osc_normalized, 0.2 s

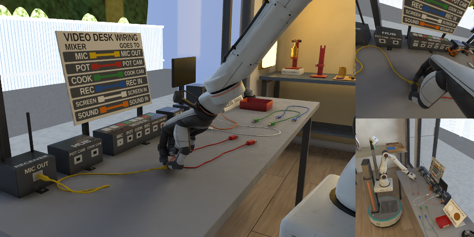R 548 109 14, 5 30 -95, 94 -33 -5, 0, tips 25 52 154, 26 77 157, 10 64 89, -14 61 80, -31 59 72. Base. Camera -25 703 372, 65 -72 -25, -74 -67 0

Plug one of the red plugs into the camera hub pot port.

[-0.056, 0.011, -0.001, 0.001, 0.023, 0.207, 1.00, 0.000, 0.000, 0.000, 0.000, 0.000, 0.000, 0.000, 0.000, 0.000, 0.000, 0.000, 0.000, 0.000, 0.000, 0.000, 0.000, 0.000, 0.000]
